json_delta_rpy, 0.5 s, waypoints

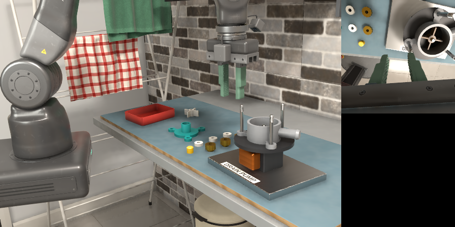R 519 -129 190, 0 0 -100, 58 -82 0, 33. Camera 257 -953 408, 13 95 -29, 99 -16 -6

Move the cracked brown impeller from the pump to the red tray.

{"arm": {"position": {"x": 50.6, "y": -56.2, "z": -4.7}, "rotation": {"roll": 0.1, "pitch": -0.2, "yaw": 20.8}}}
